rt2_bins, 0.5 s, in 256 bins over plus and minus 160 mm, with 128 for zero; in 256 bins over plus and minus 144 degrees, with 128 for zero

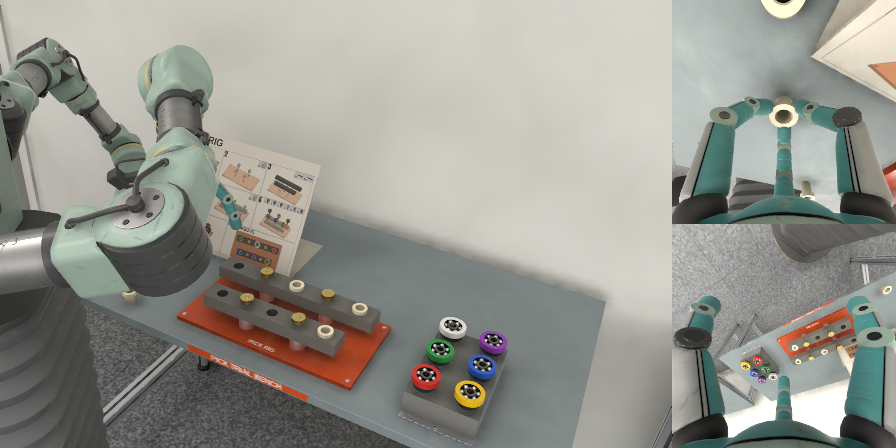R 382 14 446, 0 0 -100, 0 100 0, 142, tips 0 -82 147, 71 41 147, -71 41 147. L 155 661 36, 0 0 -100, 92 40 0, 28, tips 0 22 146, 20 -11 146, -19 -10 146. Base. Camera 512 -812 971, 10 85 -52, 100 -7 6

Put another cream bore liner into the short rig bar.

0 128 128 128 128 128 128 0 128 128 128 128 128 128 128 128 128 143 113 161 128 128 128 231 128 128 128 128 128 128 128 128 128 128 128 128
